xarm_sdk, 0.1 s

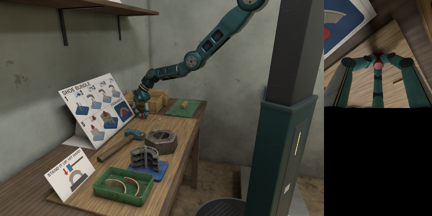R 565 225 34, 0 0 -100, -52 -85 0, 14, tips 0 -13 151, 13 7 152, -16 9 152. Base. Camera -413 839 501, 74 -57 -35, -62 -79 -2
arm.set_servo_cartesian([564.8, 225.3, 34.0, -179.9, 0.1, -31.6])
arm.set_gripper_position(79)
arm.move_thumb(0.0, -12.8, 151.4)
arm.move_index(12.6, 7.3, 152.0)
arm.move_middle(-15.7, 9.1, 152.2)
base.move(0.0, 0.0, 0.0)

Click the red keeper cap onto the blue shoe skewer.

arm.set_servo_cartesian([560.6, 228.8, 51.1, -179.3, -0.3, -30.3])
arm.set_gripper_position(84)
arm.move_thumb(0.0, 10.1, 137.4)
arm.move_index(-16.9, -9.7, 129.5)
arm.move_middle(14.8, -8.9, 129.2)
base.move(-0.2, 0.0, 0.0)
